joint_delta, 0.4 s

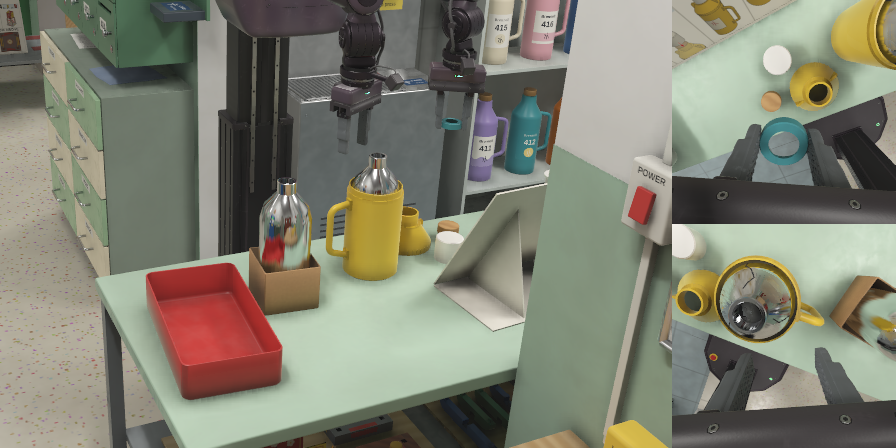R joints 105 14 -113 94 -70 14 140, 470 -28 277, -1 0 -100, 49 -87 0, 56. L joints 113 45 -121 111 -71 10 126, 453 209 287, 0 -1 -100, -45 -89 1, 42. Torso joints 859. Base. Camera 1995 -845 924, -80 42 -43, 44 90 5

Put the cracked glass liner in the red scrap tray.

R486409504389497527487500 L511523488507495499481488 B500500500
